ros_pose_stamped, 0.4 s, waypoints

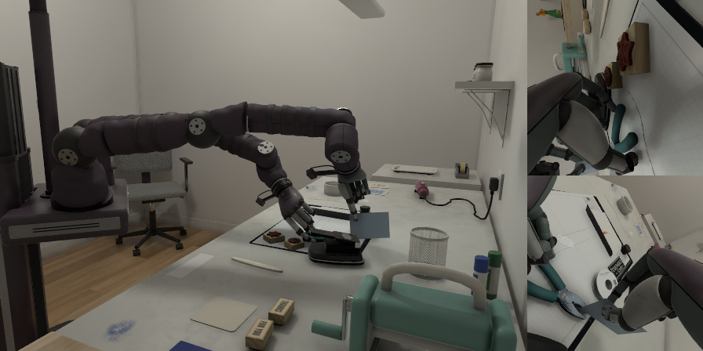R 776 -458 81, 29 -7 -96, 48 88 8, 0, tips 15 33 141, 15 47 142, 6 35 72, -9 34 63, -22 33 56. L 677 -404 15, 62 -35 -71, 49 87 0, 44, tips 15 0 140, 15 -83 140, 7 -35 80, -9 -32 70, -22 -32 63. Camera 192 -1363 398, 32 93 -19, 94 -33 1
right_pose: {position: {x: 0.7756, y: -0.4576, z: 0.0812}, orientation: {x: 0.249, y: 0.957, z: 0.004, w: 0.148}}
right_gripper: {position: 0.0000}
right_thumb: {thumb_x: 0.0152, thumb_y: 0.0331, thumb_z: 0.1406}
right_index: {index_x: 0.0147, index_y: 0.0470, index_z: 0.1425}
right_middle: {middle_x: 0.0065, middle_y: 0.0353, middle_z: 0.0723}
right_ring: {ring_x: -0.0089, ring_y: 0.0343, ring_z: 0.0625}
right_little: {little_x: -0.0220, little_y: 0.0335, little_z: 0.0561}
left_pose: {position: {x: 0.6768, y: -0.4041, z: 0.0152}, orientation: {x: 0.236, y: 0.893, z: -0.097, w: 0.370}}
left_gripper: {position: 0.0443}
left_thumb: {thumb_x: 0.0151, thumb_y: 0.0000, thumb_z: 0.1397}
left_index: {index_x: 0.0150, index_y: -0.0833, index_z: 0.1403}
left_middle: {middle_x: 0.0066, middle_y: -0.0352, middle_z: 0.0801}
left_ring: {ring_x: -0.0091, ring_y: -0.0324, ring_z: 0.0704}
left_little: {little_x: -0.0220, little_y: -0.0321, little_z: 0.0626}

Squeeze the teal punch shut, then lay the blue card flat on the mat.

right_pose: {position: {x: 0.7765, y: -0.4572, z: 0.0725}, orientation: {x: 0.249, y: 0.957, z: 0.004, w: 0.149}}
right_thumb: {thumb_x: 0.0153, thumb_y: 0.0416, thumb_z: 0.1386}
right_index: {index_x: 0.0161, index_y: 0.0379, index_z: 0.1385}
right_middle: {middle_x: 0.0063, middle_y: 0.0353, middle_z: 0.0724}
right_ring: {ring_x: -0.0088, ring_y: 0.0341, ring_z: 0.0619}
right_little: {little_x: -0.0220, little_y: 0.0334, little_z: 0.0562}
left_pose: {position: {x: 0.6769, y: -0.4040, z: 0.0151}, orientation: {x: 0.236, y: 0.893, z: -0.097, w: 0.370}}
left_gripper: {position: 0.0444}
left_thumb: {thumb_x: 0.0152, thumb_y: 0.0000, thumb_z: 0.1398}
left_index: {index_x: 0.0155, index_y: -0.0839, index_z: 0.1402}
left_middle: {middle_x: 0.0066, middle_y: -0.0352, middle_z: 0.0806}
left_ring: {ring_x: -0.0092, ring_y: -0.0323, ring_z: 0.0705}
left_little: {little_x: -0.0219, little_y: -0.0323, little_z: 0.0628}
